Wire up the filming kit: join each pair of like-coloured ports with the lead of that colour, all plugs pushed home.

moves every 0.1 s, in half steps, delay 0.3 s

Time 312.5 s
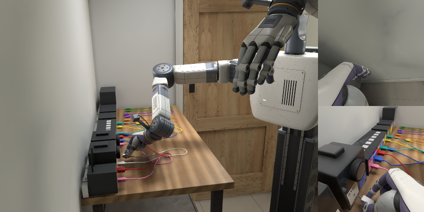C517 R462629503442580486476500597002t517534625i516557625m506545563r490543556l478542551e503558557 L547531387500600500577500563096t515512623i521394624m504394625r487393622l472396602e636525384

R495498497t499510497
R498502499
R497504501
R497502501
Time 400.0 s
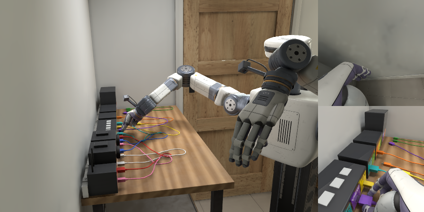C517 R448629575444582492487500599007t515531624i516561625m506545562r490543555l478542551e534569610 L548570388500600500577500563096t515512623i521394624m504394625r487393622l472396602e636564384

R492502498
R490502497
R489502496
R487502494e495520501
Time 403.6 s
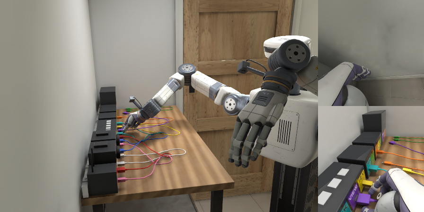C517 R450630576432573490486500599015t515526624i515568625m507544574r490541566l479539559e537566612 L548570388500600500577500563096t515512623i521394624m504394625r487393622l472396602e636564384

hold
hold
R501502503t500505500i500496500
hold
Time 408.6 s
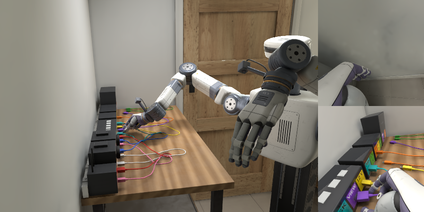C517 R451630575426566488485500599017t515525624i515571625m506543574r490540566l478540558e537566612 L548570388500600500577500563096t515512623i521394624m504394625r487393622l472396602e636564384

R505502508
R506500509
R506500509l501500501
hold
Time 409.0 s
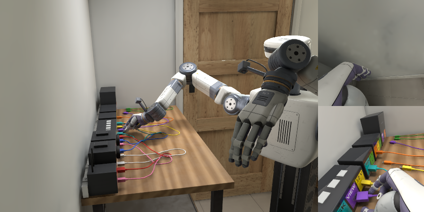C517 R451630575426566488485500599016t515525624i515570625m506543574r490540566l478540559e538565612 L547570388500600500577500563096t515512623i521394624m504394625r487393622l472396602e636564384

R502500501
hold
hold
R500500507t500505500i500496500
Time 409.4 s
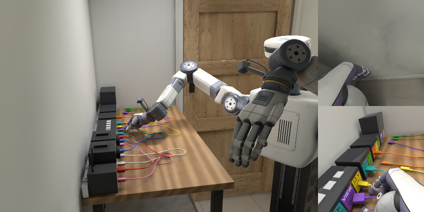C517 R453630577426566488485500599016t515525624i515568625m506543574r490540566l479539560e539563612 L548570388500600500577500563096t515512623i521394624m504394625r487393622l472396602e636564384

R499500513
R498500511i500496500
R498500503t499504500i500496500
Rt499504500i500496500
Rt500504500i501495500
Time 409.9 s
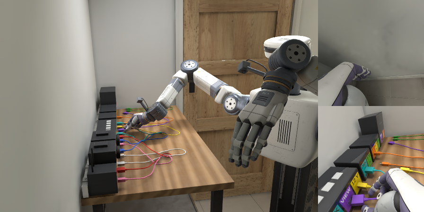C517 R452630578426566488485500599010t515529624i515565625m506543574r490540566l479539560e540562612 L548570388500600500577500563096t515512623i521394624m504394625r487393622l472396602e636564384

R497500501t500504500i500495500
Rt500504500i500495500
Rt500504500i500495500
R498500496t501505500i501495500
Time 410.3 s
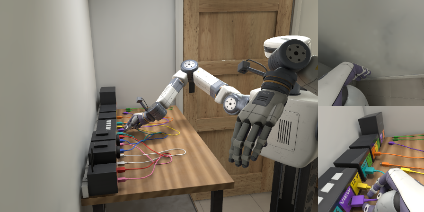C517 R452630578426566488485500599003t515534624i516561625m506543574r490540566l479539560e540562612 L547570388500600500577500563096t515512623i521394624m504394625r487393622l472396602e636564384

R497500486t501505500i500499500
R496498479t501505500
R491498483t501501499i500497499
R487498490t503507498i502489497m500500499r500500499l500500499
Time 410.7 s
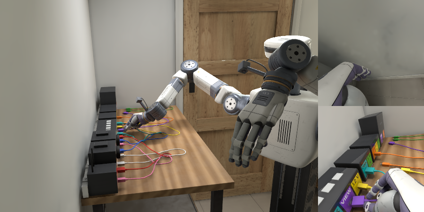C517 R452630578426566488485500599000t514538625i516556626m506543574r490540566l479539560e540562612 L548570388500600500577500563096t515512623i521394624m504394625r487393622l472396602e636564384

Rt503507497i502487496m500500497r500500497l500500498
R489500496i502487496l500500497
Rt503509497i502486495m500500497r500500497
Rt504510497i503485495m500500497r500500497l500500498
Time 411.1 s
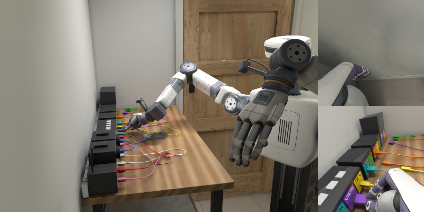C517 R452630576426566489485500599000t512541624i516557626m506543574r490540566l479539559e538565612 L548570388500600500577500563096t515512623i521394624m504394625r487393622l472396602e636564384

Rt504511496i503483494m500500497l500501498
R487502490
R485500486t504513495i503481493m500500497r500501498l501501498
R482502484t504514495i503480492r500501498l500501498
R478504487t504514494i504478491m500500497r500501498
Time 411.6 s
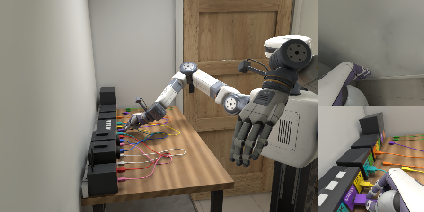C517 R452630576426566489486500599000t512541624i516557626m506544569r490540561l478540556e538565612 L548570388500600500577500563096t515512623i521394624m504394625r487393622l472396602e636564384

R475504487t505515494i505477491m500501498r500501498l500500498
R475498487t505516494i505475490m500501498
R474498484t505517493i505474489m500501498r500501498
R477502488
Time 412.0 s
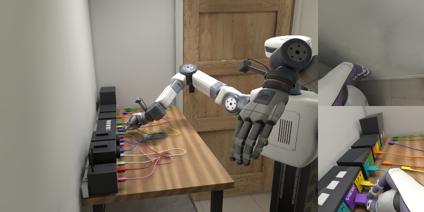C517 R451630575426567490486500599000t512543623i515559627m506544566r490541559l478541554e537567612 L548570388500600500577500563096t515512623i521394624m504394625r487393622l472396602e636564384

R484506492
R494506499t504518492i505474489m500500499r500501499l500501499
R500506500
hold
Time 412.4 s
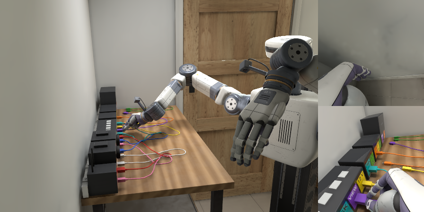C517 R451629575426567490486500599000t513542623i516558627m506545564r490542557l478541552e536568612 L549570388500600500577500563096t515512623i521394624m504394625r487393622l472396602e636564384

hold
hold
Rt503516493i504478491
R498504499t502503498i502492496m500498503r499500503l500500502
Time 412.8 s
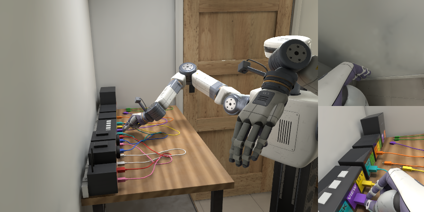C517 R451629575426566489485500599000t514541624i516557626m506545563r490543556l478542551e537565612 L548570388500600500577500564096t515512623i521394624m504394625r487393622l472396602e636564384

Rt501487500i500508499m500499508r500497505l501497505
Rt501482501i499514499m500499509r500497509l500498504
Rt499481501i498516500l500499503
Rt499490501i498515500m500499503r500500504l500500502
Rt500497500i500504500m500500502
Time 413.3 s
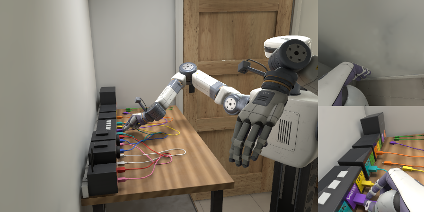C517 R451630575426566489485500599000t515539623i517557625m506544567r490542559l478541553e538565612 L548570388500600500577500563096t515512623i521394624m504394625r487393622l472396602e636564384

R500500500t500501500i500499500l500500502
hold
R503500499l500500502
R504500500l501500501
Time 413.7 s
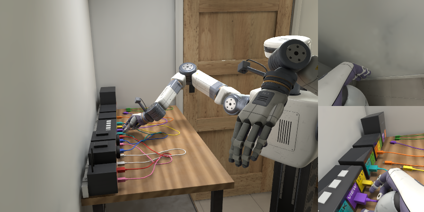C517 R451630575426566488485500599022t515522625i515574625m506543573r490540566l478540557e537566612 L548570388500600500577500563096t515512623i521394624m504394625r487393622l472396602e636564384

R506500501
R511494502l501499501
R520486502
R526472507
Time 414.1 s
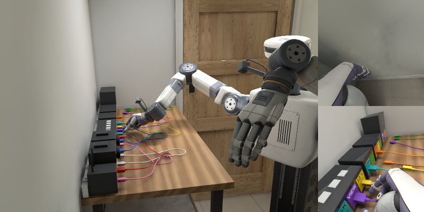C517 R451630575426566488485500599020t515523624i515572625m506543574r490540566l478540559e538565612 L547570388500600500577500563096t515512623i521394624m504394625r487393622l472396602e636564384

R533458511501502498500
R539454528500504496500
R541464555501508491500
R542478581501512487500
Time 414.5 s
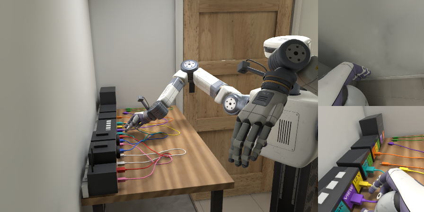C517 R455627575426566488485500599020t515523624i515572625m506543574r490540566l479539560e540561612 L547570388500600500577500563096t515512623i521394624m504394625r487393622l472396602e636564384

R539490594501514482500
R536502594501514482500
R533514592501514482500
R529526580500512484500
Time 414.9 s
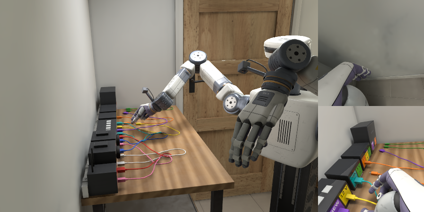C517 R463620586429570493490500599020t515523624i515572625m506543574r490540566l479539560e552549612 L548570388500600500577500563096t515512623i521394624m504394625r487393622l472396602e636564384

R523534563500510488500
R515534544501506494500
R510530530
R506520518501502498500
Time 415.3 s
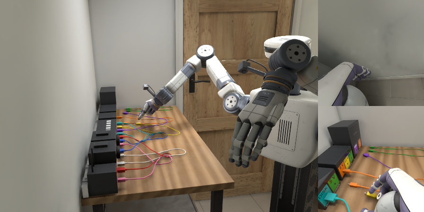C517 R470623604438578499499501600020t515523624i515572625m506543574r490540566l479539560e561543613 L548570388500600500577500563096t515512623i521394624m504394625r487393622l472396602e636564384

hold
hold
R500500500
hold
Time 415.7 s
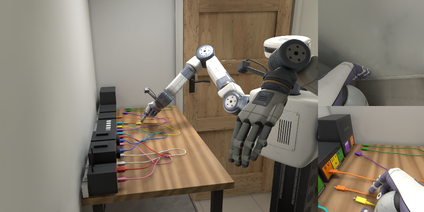C517 R473629611440580501502500600020t515523624i515572625m506543574r490540566l479539560e562544613 L547570388500600500577500563096t515512623i521394624m504394625r487393622l472396602e636564384

Rt500506500i500494500
R497498501t500512500i500488500
R492496502i501488500
R488496504t501507498i501493498
R485500505t502524491i504477491m500500498r500500498l500501498
R486506503t501508498i501491498m500500499r499500500l500500499
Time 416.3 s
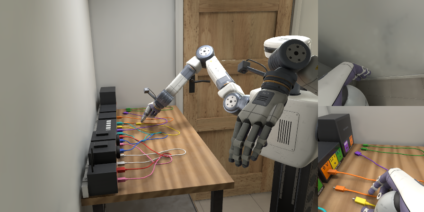C517 R473629612440580502502500600012t515528625i515566626m506543574r490540566l479539560e561544613 L548570388500600500577500563096t515512623i521394624m504394625r487393622l472396602e636564384

R489510503500502500500t502522491i504479491m500500498r500500498l500501498
R495512501t502514494i503486494m500500497r500500497l501500497
R497514501t500495502i499505502m500500501r500500501l500500501
R500512500t499492502i498508502m500500503r500500502
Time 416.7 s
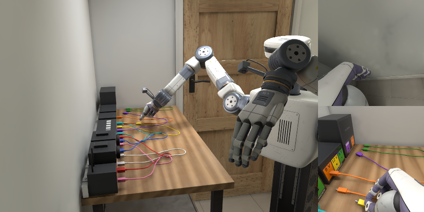C517 R470629613440580501502500600000t516542622i517552623m506544573r490540565l479539558e560545613 L548570388500600500577500563096t515512623i521394624m504394625r487393622l472396602e636564384

R500508500t499492502i496508502r500500502l500500502
R500508500r500500501l500500501
R500508500i499501501
R500506500
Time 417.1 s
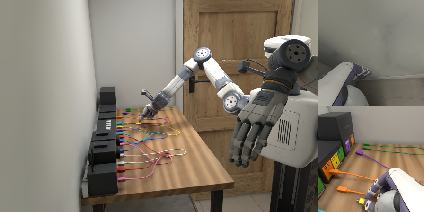C517 R469632613440580502503500600000t515537624i517557625m506544574r490540565l478539559e558546614 L547570388500600500577500563096t515512623i521394624m504394625r487393622l472396602e636564384

Rt500501500i500499500
hold
hold
Rt500493501i499507500
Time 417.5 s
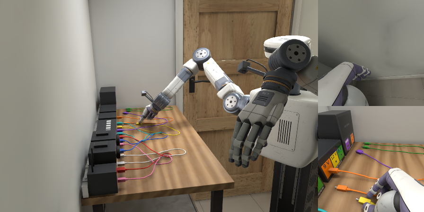C517 R469633613440580502503500600002t515534624i516560626m506544575r490540566l478539559e557547614 L547570388500600500577500563096t515512623i521394624m504394625r487393622l472396602e636564384

hold
Rt500494500
hold
hold
hold
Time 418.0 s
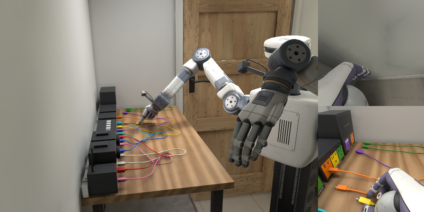C517 R469633613440580502503500600010t515529625i515564626m506544575r490540566l478539559e557547614 L547570388500600500577500563096t515512623i521394624m504394625r487393622l472396602e636564384

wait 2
R501500503
hold
R500502500
R500506500
R500512500
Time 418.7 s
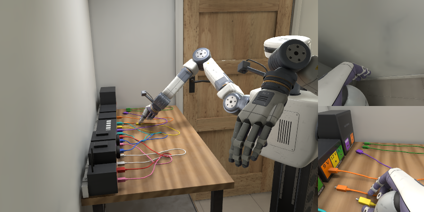C517 R469633613440580502503500600011t515528624i515565626m506544575r490540566l478539559e557547614 L547570388500600500577500563096t515512623i521394624m504394625r487393622l472396602e636564384

R500516500
R500514500
hold
hold
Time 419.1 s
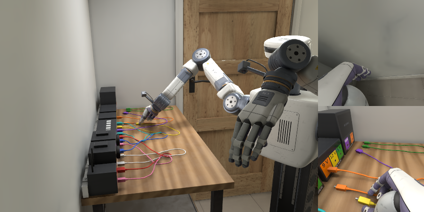C517 R469635613440580502503500600011t515528624i515565626m506544575r490540566l478539559e556548614 L548570388500600500577500563096t515512623i521394624m504394625r487393622l472396602e636564384

hold
R500502500t500505500i500494500
R500504500
R500504500t500505500i501493500
Rt500504500i501493499
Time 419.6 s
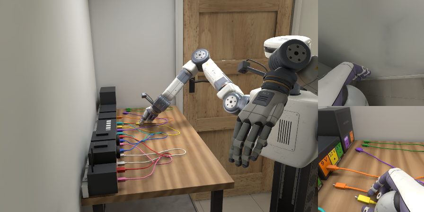C517 R469636613440580502503500600011t515528624i515565626m506544575r490540566l478539559e556548614 L548570388500600500577500563096t515512623i521394624m504394625r487393622l472396602e636564384

Rt500504500i501493499
Rt500502499i501495498
Rt500509497i502489496m500500498r500501498l501500499
Rt501516494i503483493m500500497r500500497l501500497
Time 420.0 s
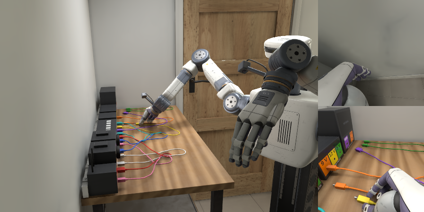C517 R469636613440580502503500600003t516533624i516558626m506544575r490540566l478539559e556548614 L548570388500600500577500563096t515512623i521394624m504394625r487393622l472396602e636564384

R498504499t501519493i503482492m500500497
Ri503482493m500500497r500500497l501500497
Rm500500497r500500497l501501498
R499496502m500500497l501501498
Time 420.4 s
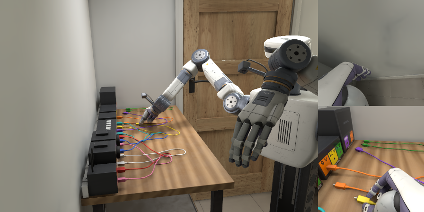C517 R469636613440580502503500600002t516534624i516556625m506544572r490540564l479539558e556548614 L548570388500600500577500563096t515512623i521394624m504394625r487393622l472396602e636564384

R499482502m500500497r500500497l500500498
R497464505t501514495i502484493m500500497l500500498
R495446509499496502500t501508498i501490496m500500497r500501497l500500498
R484442526499494502500t501506498i501492497m500500497l500501498
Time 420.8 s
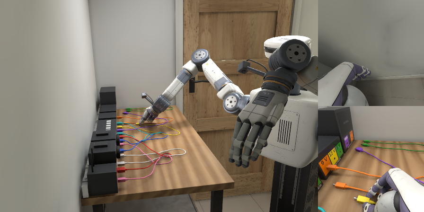C517 R469636613440580502503500600001t516534624i517557626m507544569r490540561l479540555e556548614 L547570388500600500577500563096t515512623i521394624m504394625r487393622l472396602e636564384

R468450549500490500500t501507498m500500497
R450466571500488500500t501508498m500500497r499501499l500501499
R441486581500486500500m500501498l500501499
R437502581500488500500t501509497i501491497r500501499
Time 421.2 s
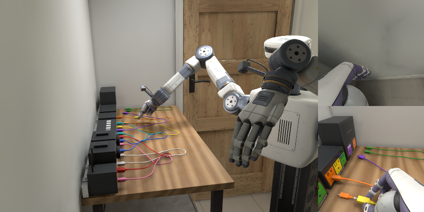C517 R467625616440580500501501600002t515533624i516557625m507544565r490541558l479540552e561544613 L548570387500600500577500563096t515512623i521394624m504394625r487393622l472396602e636564384

R438514572502488501500t501511497i501489497r500501499
R442522554502492501500t502513496i502488496
R449528534t502515495i503485494r500501499
R460528516500498500500t502516495i503483493
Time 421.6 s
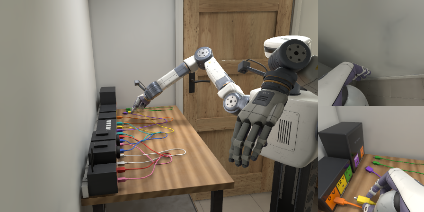C517 R455623632440580494491501600003t516533624i516557625m507545563r490542557l478542551e560546614 L548570388500600500577500563096t515512623i521394624m504394625r487393622l472396602e636564384

R473524507t501511497i501489496
R485516502t500508498i500493497
Rt501508498
hold
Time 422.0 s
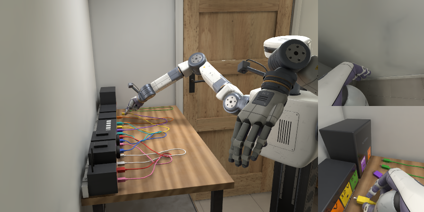C517 R446628638441580492488501599002t516534624i517556625m507545563r490543556l478542551e552553615 L547570388500600500577500563096t515512623i521394624m504394625r487393622l472396602e636564384

hold
R491498499
R482498499501500498500
R480500498
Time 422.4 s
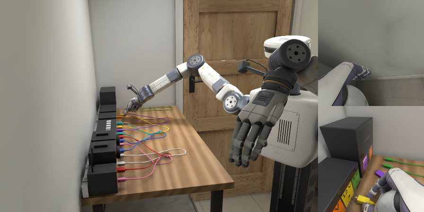C517 R444630638440580492488500599003t516533624i516557625m507545563r490543556l478542551e550555615 L548570388500600500577500563096t515512623i521394624m504394625r487393622l472396602e636564384

R488500497
R492498498
hold
R497500501
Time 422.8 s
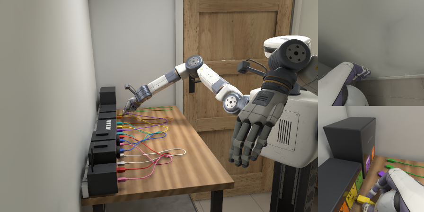C517 R441629638441580493488500599003t516533624i516557625m507545563r490543556l478542551e548557615 L547570388500600500577500563096t515512623i521394624m504394625r487393622l472396602e636564384

R497504501
R497502501
R496500500
R494498499t501510497i501490497
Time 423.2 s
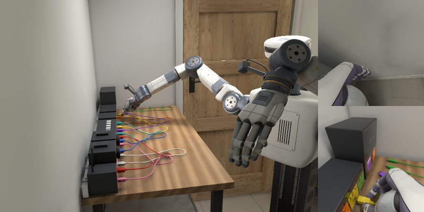C517 R441629638441580493488500599003t516533624i516557625m507545563r490543556l478542551e548557615 L548570388500600500577500563096t515512623i521394624m504394625r487393622l472396602e636564384

R492502498t502512496i502489496
Rt502514495i502487495
Rt503516495i503485494
Rt503517494i503483493
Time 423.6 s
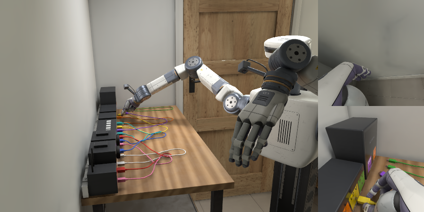C517 R440629638441580493488500599002t515533624i516557625m507545563r490543556l478542551e547558615 L548570388500600500577500563096t515512623i521394624m504394625r487393622l472396602e636564384

Rt503518494i503482493
hold
R495502497t504522492i504478491
R493502496t504522491i504477490
R490504494t505523491i505476489
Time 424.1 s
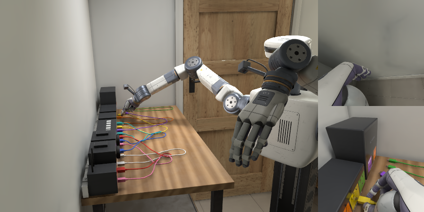C517 R440629638441580493488500599002t515534624i516557625m507545563r490543556l478542551e547558615 L548570388500600500577500563096t515512623i521394624m504394625r487393622l472396602e636564384

R490504494
R488504493
R487504494
R485506493
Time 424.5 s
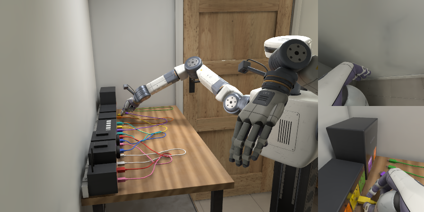C517 R440629638441580493488500599001t515535623i517557626m507545563r490543556l478542551e547558615 L548570388500600500577500563096t515512623i521394624m504394625r487393622l472396602e636564384

R485506493
R484506492
hold
R488502493
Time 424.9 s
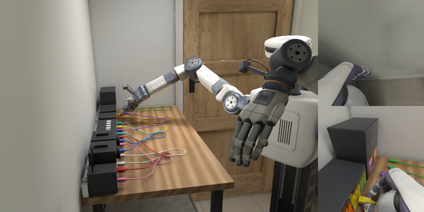C517 R439629638441580493488500599001t514535624i516557626m507545563r490543556l478542551e546559615 L548570388500600500577500563096t515512623i521394624m504394625r487393622l472396602e636564384

R487504494
R490504494
R493504496
R495504497
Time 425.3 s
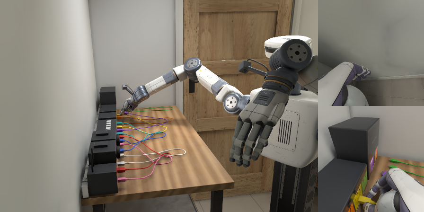C517 R438629637441581494489500599001t514535624i516557625m507545563r490543556l478542551e545560615 L548570388500600500577500563096t515512623i521394624m504394625r487393622l472396602e636564384

hold
hold
R497502498t504517494i503482493
R499502497t502506498i501494498
Rt500499500i500501500
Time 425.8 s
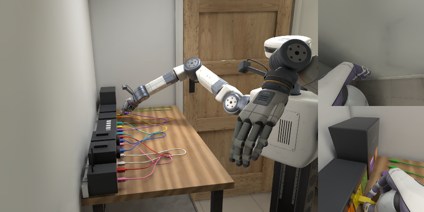C517 R438629637441580493488500599001t515535624i516557625m507545563r490543556l478542551e546560615 L548570388500600500577500563096t515512623i521394624m504394625r487393622l472396602e636564384

R501502498t500497500i500503500
R503502499t500495500i500504500
R509500501t500482500i499518499m500498503r500500503l500500503
R517490503t500487501i499518499m500499503r500499504l500499503
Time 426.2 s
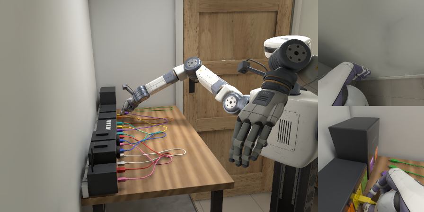C517 R438629637441580493488500599003t515534624i516559626m507545563r490543556l478542551e546559615 L548570388500600500577500564096t515512623i521394624m504394625r487393622l472396602e636564384

R525478506i499512499m500499507r500498507l501498506
R532460512500506500500t500498500i500502500m500500506r500499504
R537450520498512499500m500500506r500500504l500500503
R528458538499524497500m500500505r500500502l500500502
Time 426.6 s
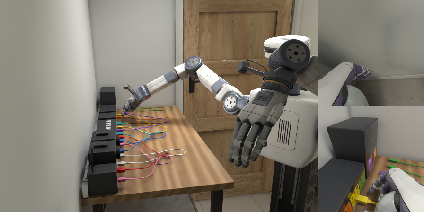C517 R441628638441580493488500599026t515519624i515576625m507544567r490541560l478540555e549556615 L547570388500600500577500563096t515512623i521394624m504394625r487393622l472396602e636564384

R515476556499534497500r500500502l500500502
R504500563499538497500r500500502
R499514563499538497500r500500502
R501528557501536498500r500499501l500499501
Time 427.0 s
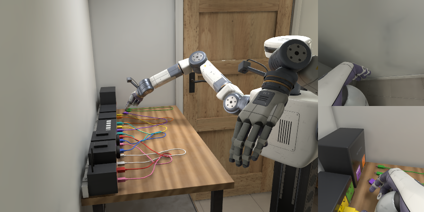C517 R447620644441581500500500600025t515519624i515575625m507543573r490541564l478540558e552551614 L548570388500600500577500563096t515512623i521394624m504394625r487393622l472396602e636564384

R501538552501534498500
R500538539501522498500
R498532527501510498500
R499516513
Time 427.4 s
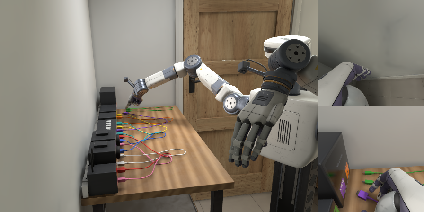C517 R448623657444582514526501597025t515519624i515575625m507543574r490541566l478539560e546556613 L547570388500600500577500563096t515512623i521394624m504394625r487393622l472396602e636564384

R502506504500502500500
hold
hold
hold
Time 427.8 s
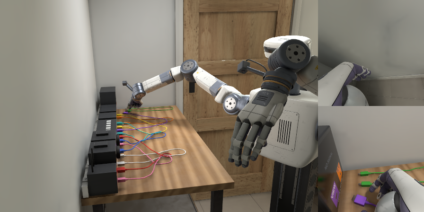C517 R447629662446582519533500595025t515519624i515575625m507543574r490540566l478539560e542562613 L547570388500600500577500563096t515512623i521394624m504394625r487393622l472396602e636564384

R485516510502500501500t500504500i500495500
R474532519
R476540516t500504500i500495500
R488532509t500504500i500495500
